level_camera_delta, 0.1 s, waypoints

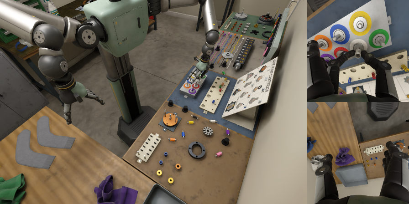R -322 522 384, 0 100 0, 68 0 73, 126, tips 0 -75 145, 23 74 147, 0 74 147, -23 74 147. L 302 827 877, -4 100 -2, 89 5 46, 11, tips 0 16 145, 23 -94 136, 0 -13 147, -23 -93 137. Base. Camera 1789, -5 78 62, 100 6 0

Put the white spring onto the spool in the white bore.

R500500499500500500500 L500506500500500500489t500497499i500500500m500505498r500495495 B500499500
